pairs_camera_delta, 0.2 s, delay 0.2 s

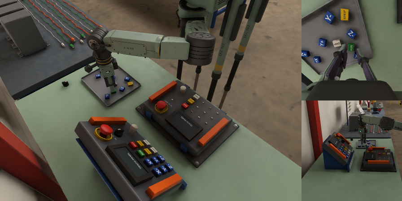R -182 -69 923, 3 63 77, 32 73 -61, 27. Base. Camera 716, -3 -63 -77

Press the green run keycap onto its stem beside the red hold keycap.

position x=+3 y=+6 z=+10 | base forward=+0 left=+0 turn_left=+0.0
